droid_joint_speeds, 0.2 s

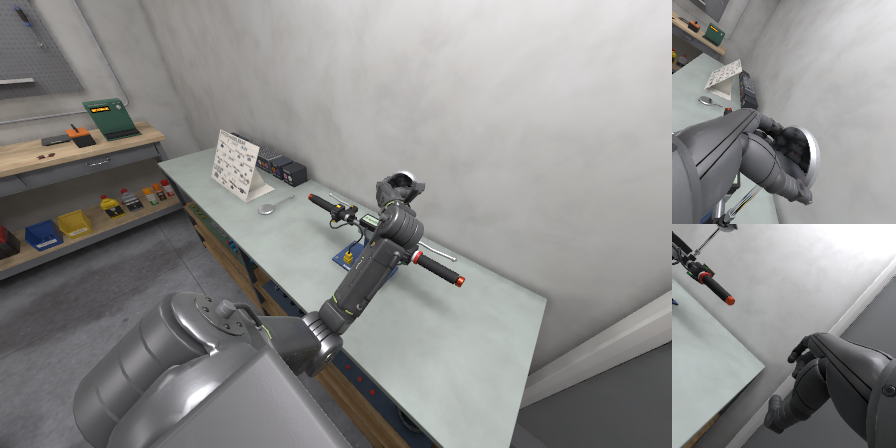R joints 5 75 -62 135 -57 -50 110, 391 -212 159, 62 17 -77, 74 19 64, 31, tips 12 9 91, 13 69 91, 5 36 62, -8 34 55, -18 32 50. L joints 25 4 -5 114 -41 -69 115, 617 291 385, 99 -1 -17, -1 -100 1, 78, tips 13 7 104, 18 -84 106, 3 -83 105, -10 -79 102, -24 -89 84. Torso joints 871. Base. Head 43 40. Camera 115 57 691, 56 53 -64, 69 -73 0

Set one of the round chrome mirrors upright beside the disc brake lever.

[0.00, 0.00, 0.00, 0.00, 0.00, 0.00, 0.00, 0.61, 0.000, 0.000, 0.000, 0.000, 0.000, 0.000, 0.000, 0.000, 0.000, 0.000, 0.000, 0.000, 0.000, 0.000, 0.000, -0.06, -0.01, 0.00, -0.01, -0.03, 0.05, 0.05, 0.22, 0.000, 0.000, 0.000, 0.000, 0.000, 0.000, 0.000, 0.000, 0.000, 0.000, 0.000, 0.000, 0.000, 0.000, 0.000, 0.000, 0.000, 0.000, 0.00, 0.00, 0.00]
